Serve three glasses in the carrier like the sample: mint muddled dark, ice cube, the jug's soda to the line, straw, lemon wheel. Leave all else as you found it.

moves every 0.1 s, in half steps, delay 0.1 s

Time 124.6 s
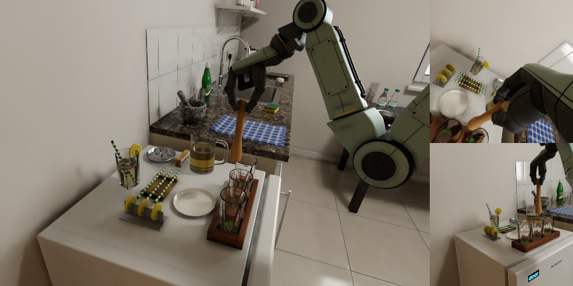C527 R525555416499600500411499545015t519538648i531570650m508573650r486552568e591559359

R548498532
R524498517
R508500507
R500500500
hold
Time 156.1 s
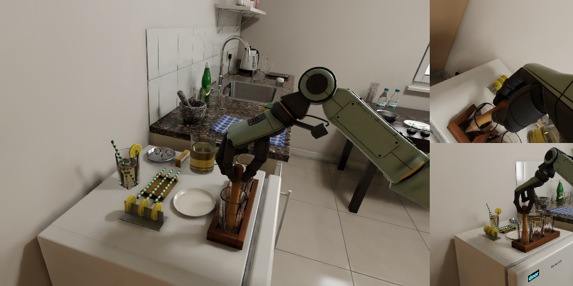C527 R521585376495600503400495503011t521540648i530566648m508574650r486552567e617563331

R498492498500532500500t500524491m499483492
R502510500500504500500t500523492i499493498
R502520500500476500500i499494498
R500518502500464500500
R500510502500462500500
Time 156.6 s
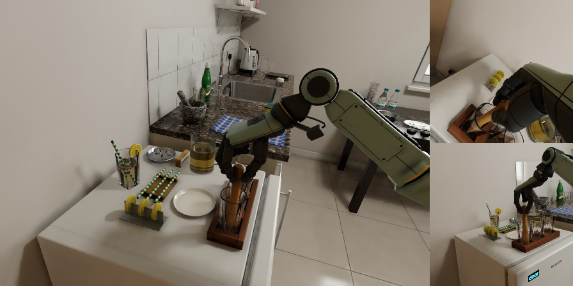C527 R520586375496600503400495508011t520540648i531566649m508574650r486552567e619563331

R502508502500460500500
R502508502500460500500
R500508502500460498500
R500506502500464498500
R500492500500478498500
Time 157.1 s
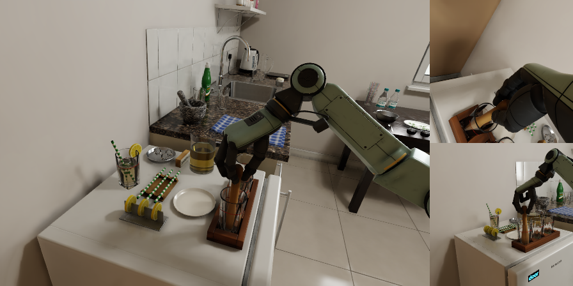C527 R521586376494600502404495471011t520540648i530566649m508574650r486552567e612563335

R500482500498494498500
R500494498498514500500
R502514498500532500500
R502516498500538500500
R500508498500538500500
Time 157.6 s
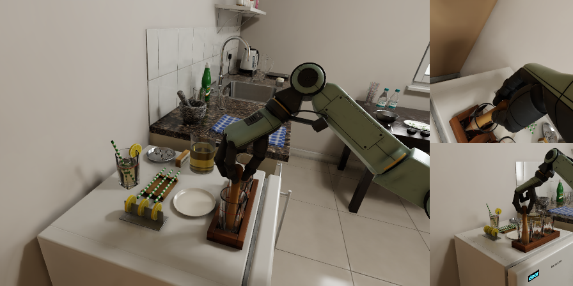C527 R521586376495600501402495480011t520540648i530566649m508574650r486552567e612563335

R498508498500540500500
R498508500502540500500t501523492i499496498
R498508500502538500500
R500504498500536500500
R500492498500522500500
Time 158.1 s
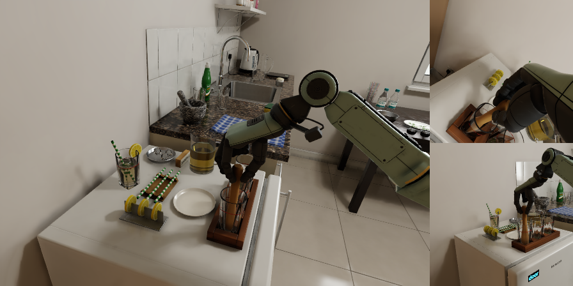C527 R520586376495600504402495517011t519540648i530565648m508574650r486552567e620563331

R500482500
R500494502500486500500
R502514502500468500500
R502518502500462500500
R500510500500462500500
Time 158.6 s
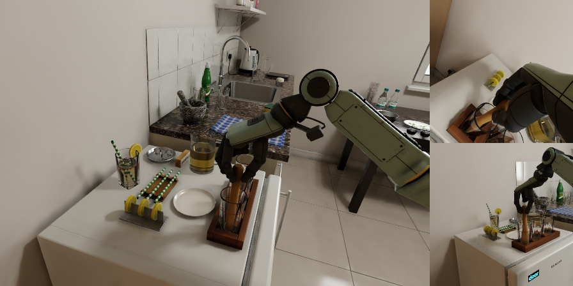C527 R520586376495600503400495508011t520540648i530565648m508574650r486552567e619563331

R502508500500462498500
R500508502500460498500
R500508502498460498500i499497499m499483492
R502504502498464498500
R502492500500478498500
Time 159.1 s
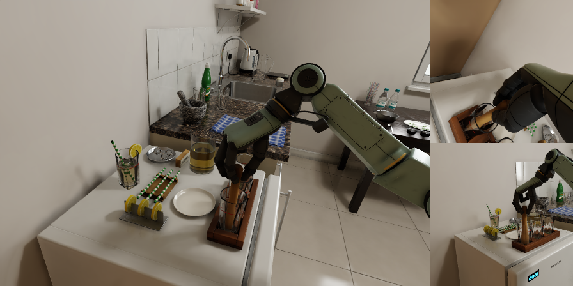C527 R521586376494600501404495471011t520540648i530566648m508574649r486552567e612563335

R500482500500496498500
R498494498500516498500
R500514498500530500500
R502516498500538500500
R500508498500540500500
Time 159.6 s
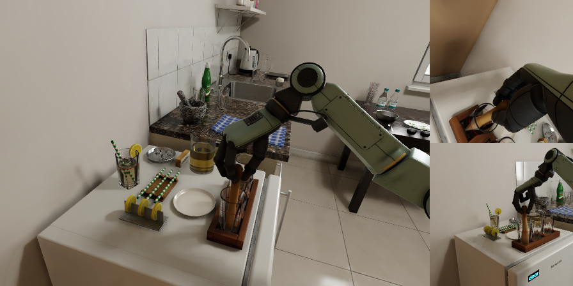C527 R520586376495600502402495480011t520540648i530566648m508574649r486552567e612563335

R498508498500540500500
R498508500500538500500
R500508500500538500500
R500504500500536500500
R500492500500524500500
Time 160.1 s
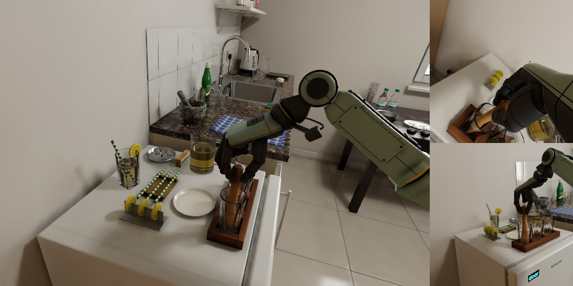C527 R520586376496600503401495517011t520540648i530566648m508574649r486552567e619563331

R500476500500508500500
R500456500500494500500
R500444500500484500500
R500432500500480500500
R500426500500478498500
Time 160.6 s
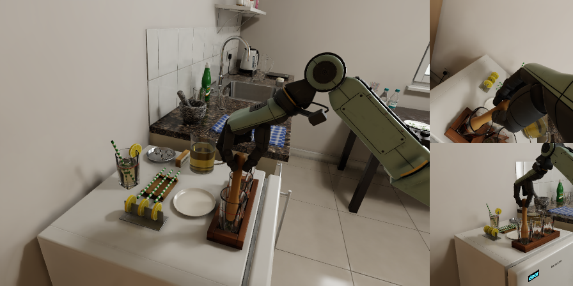C527 R520576376495600503401495516011t520540648i530566648m508574649r486552567e617563332

R500424500500476498500
R500428502500478500500
R500440502500482500500i499498500m499482492
R502454502500486498500
R500474500500492498500
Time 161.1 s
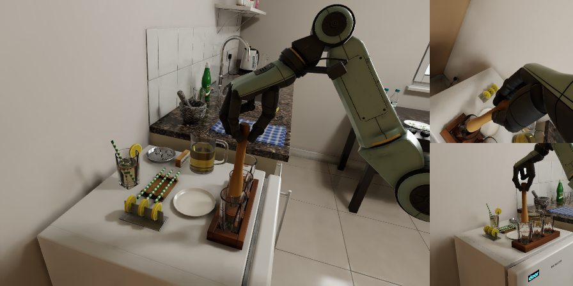C527 R520558376495600503400495496011t520540648i530566649m509574650r486552567e603563342

R500492500
hold
hold
R466492493498500500500t501522492m498483492
R430484489t501520493i499499499
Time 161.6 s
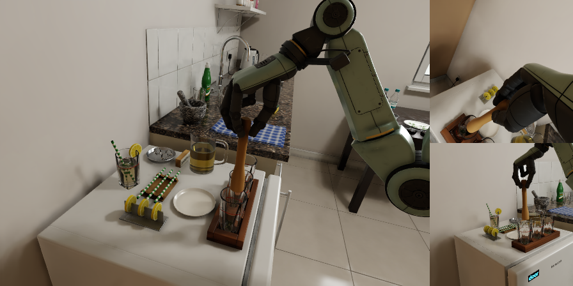C527 R520556376495600503400496494011t520540648i530566649m509574650r486552567e599562345

R407480486500500502500t501519494m499484493
R398480483t500518494m500485493r500500501
R397478480t500517494i500499500
R397476480
R398476481501500504500t499516495
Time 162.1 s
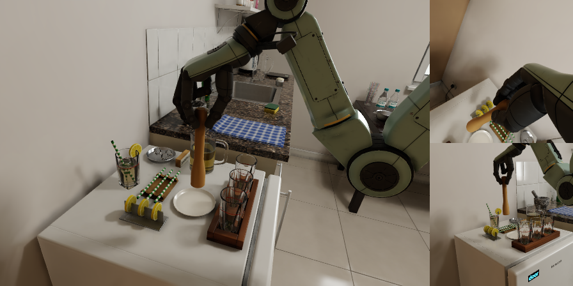C527 R493550371495600502400496494012t521540648i530567649m508574650r486552567e581558351

R396478484
R396478484499500504500
R398478481
R398478481
R400478483501500504500
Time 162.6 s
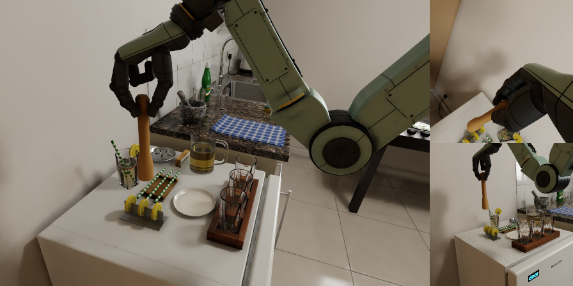C527 R465544366494600502400495494012t521539648i530567649m508574649r486552568e560549353

R415480486
R436486489
R466492495
hold
R502498502501500504500
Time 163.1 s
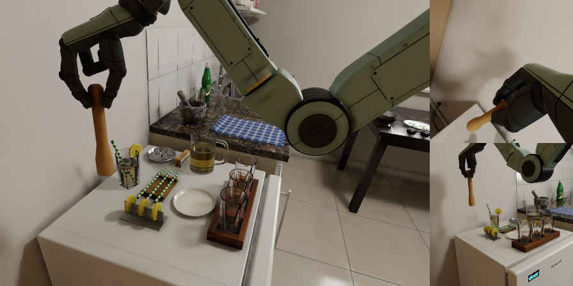C527 R447541363494600502400494494012t521539648i530567649m508574649r486552568e546539352

hold
hold
R500508500
R500518500e502518500
R500528500e498530500
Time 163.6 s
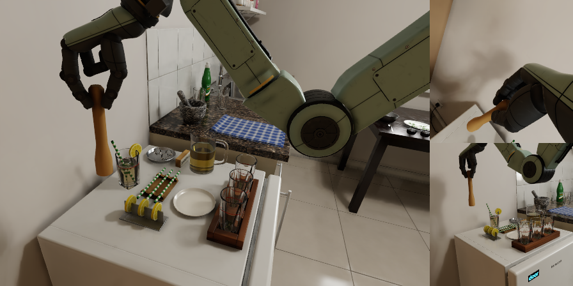C527 R448542363492600502401492494012t521539648i530567649m508574649r486552568e547540352

R500536500e498540500
R500546500e502544500
R500552500e506546499
R500546500e504542499
R500538500e500540500
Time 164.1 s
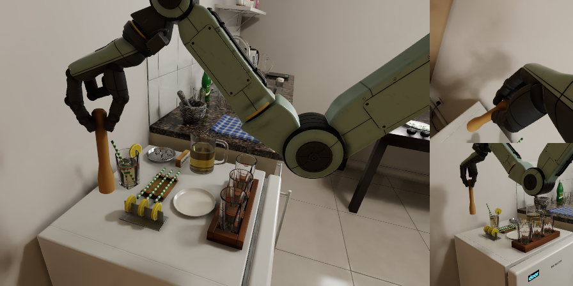C527 R448554363492600502400492494012t521539648i530567649m508574649r486552568e548551352

R500538500e500540500
R500540500e500540500
R500536500t498516495e500540500
R500536500e500540500
R500538500e500540500
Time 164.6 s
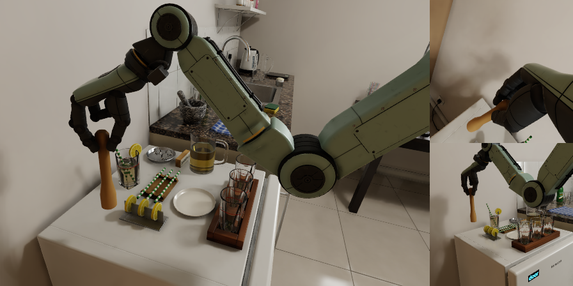C527 R448565363492600502401492494012t521539648i530567649m508574649r486552568e548562352

R502540500e500542500
R502542500e500542500
R500540500e500540500
R500538500e500538500
R500536500e500538500
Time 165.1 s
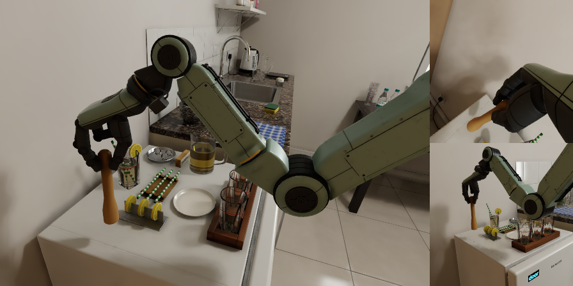C527 R448576363492600502400492494012t520539648i530567649m508574649r486552568e548573352

R500536500e500538500
R500534500e498538500
R500526500e494536501
R500516500e494524501
hold
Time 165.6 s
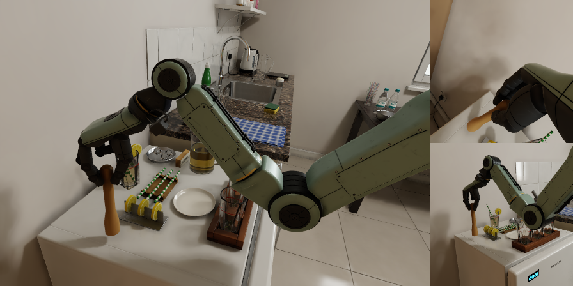C527 R448585363492600502401492494012t520539648i530567649m508574649r486552568e547584352

hold
R502514500
R502526502
R500526502
R500518500500502500500
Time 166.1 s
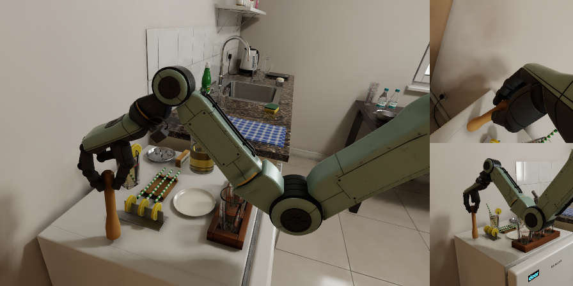C527 R448589363492600502400492494012t520539648i530567649m508574649r486552568e548586352

R502514500
R502510500
R500504500
hold
hold
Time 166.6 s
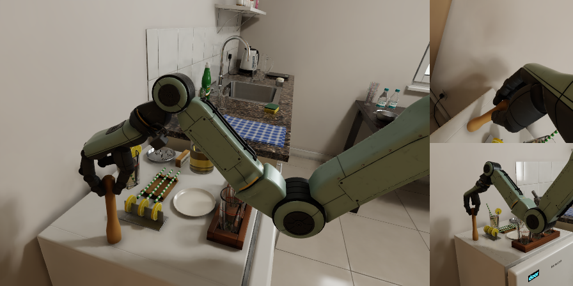C527 R448592363492600502400492495012t520539648i530567649m508574649r486552568e550587352

hold
R500502500
hold
R500502500
hold
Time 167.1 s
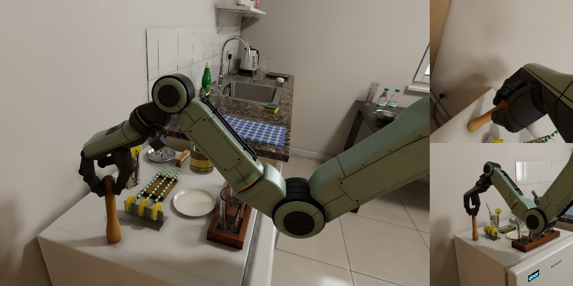C527 R448592363492600502400492495012t520539648i530567649m508574649r486552568e550587352

hold
hold
hold
R500502500
hold
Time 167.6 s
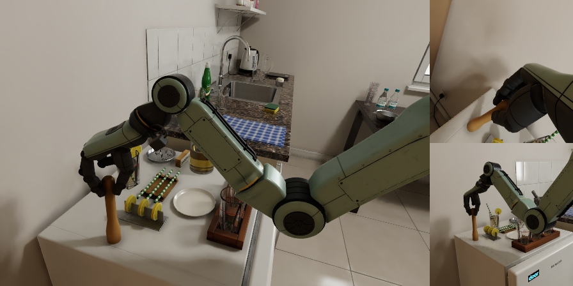C527 R448592363492600502400492495012t520539648i530567649m508574649r486552568e550587352

hold
Rt498512496i500499499m499489495
R500502500t499504499i500499500m500496499
Rt500499500i500501500m500501500
hold
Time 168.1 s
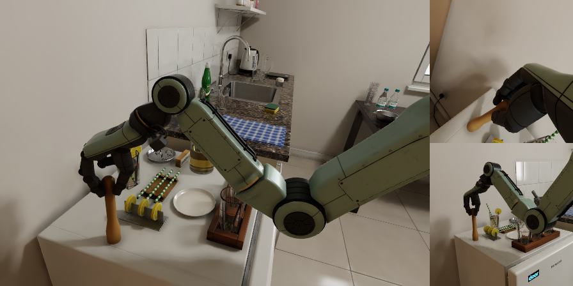C527 R448592363492600502400492495013t520538648i531567649m508574650r486552568e550587351

Rt500499500i500502500m500501500
hold
Rt500497500i500503500m500503500
Rt500493500i500509500m500507500r500498503
Rt499489500i500514501m500511500r501497507
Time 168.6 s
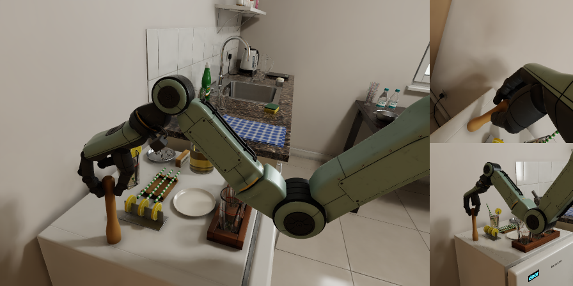C527 R448593363492600502400492495019t520536648i531570649m508577650r486552568e550587351

Rt499489500i500516500m500511500r501497508
Rr501498508
Ri500506500m500503500
Rr500500503
Rr500500502
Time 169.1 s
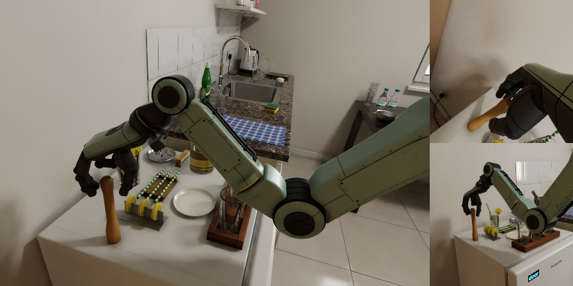C527 R448593363492600502400492495045t519524648i531588650m508589650r487548578e550587351

hold
hold
R500496500
R500482500
R500464500
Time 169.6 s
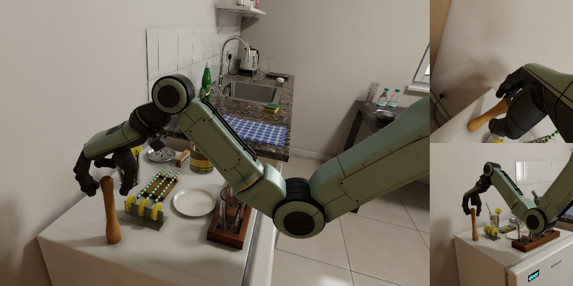C527 R448592363492600502400493495046t519523648i531588650m508589650r487548580e550587352

R502456500
R502454500
R500458500
R498466500
R500480500
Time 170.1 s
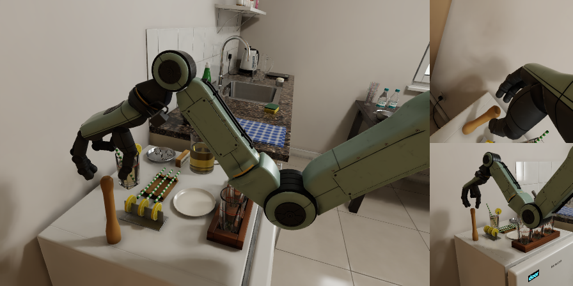C527 R448580363492600502400492495046t519523648i531588650m508589650r487548580e545583353

hold
hold
hold
Rt500499501i500502501m500499500
Rt500492502i498511502m499489496
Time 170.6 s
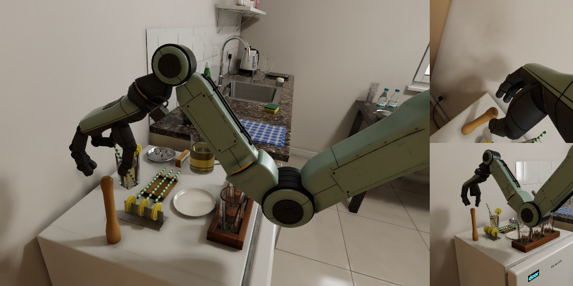C527 R448579363492600502400492495046t519523648i531588650m508589650r487548580e544582353

Rt500479502i495523502m498474476
Rt501473500i494530499m499466453
Rt500472497i491525496m501476447
Rt500482497i493514496m502490465
Rm501497488
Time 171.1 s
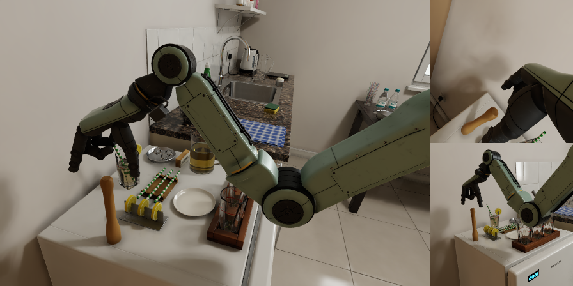C527 R448579363492600502400492495075t519493649i522621650m507553598r487548580e544582353

Rm500500496
Rm500500498
hold
R501500516498504500500t500503501i500496501
R506502548498510498500t500506501i500493501
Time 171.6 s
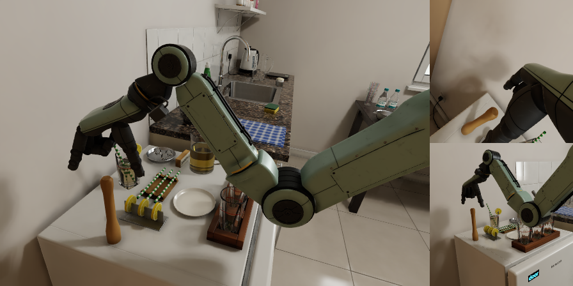C527 R448579363492600502400492495081t519487648i520623649m508552590r487548580e544582353

R510504576500516498500t500509501i500490501
R512504592500520498500t500511500i500493499
R513504597498522498500t500511500
R514504599498522498500t500511500i500496499
R514506599500522498500t500511500i500493500
